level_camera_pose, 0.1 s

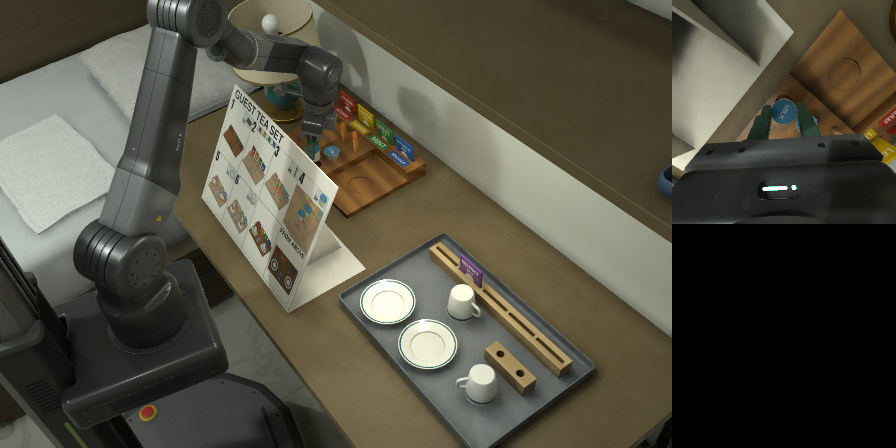R -156 1040 1240, -20 98 4, 18 0 98, 36. Base. Camera 1126, -7 72 69, 100 10 0
R461760560480598504518500598036 B500500500

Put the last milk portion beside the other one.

R461762561480598504518500598031
